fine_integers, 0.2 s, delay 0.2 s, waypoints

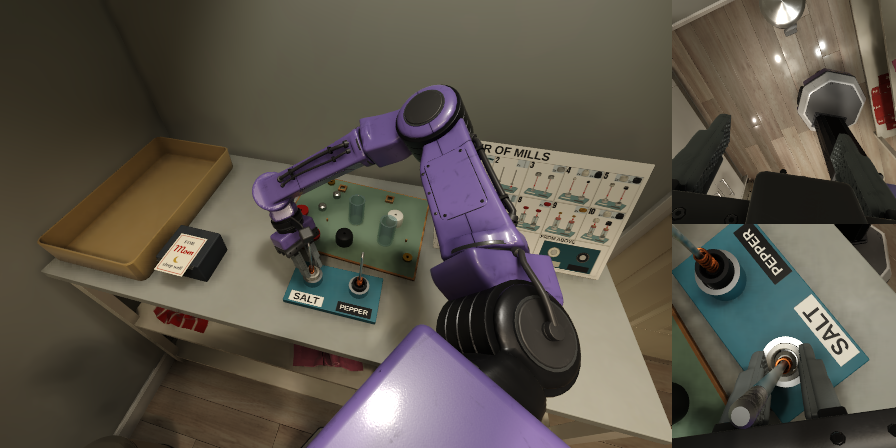R 429 -272 72, -44 -3 -90, -6 100 0, 28. L 364 434 458, 0 0 -100, 0 -100 0, 94. Base. Head -43 50. Camera 107 -53 683, 47 -45 -76, -69 -73 0
42869,-27212,7222,873,-26832,178,2822,36378,43392,45771,31415,-2,-1,9400,0,0,0,-7553,8640

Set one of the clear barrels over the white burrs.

44387,-27115,8862,872,-26831,177,2818,36372,43396,45767,31415,-3,4,9400,-9,2,-2,-7513,8635
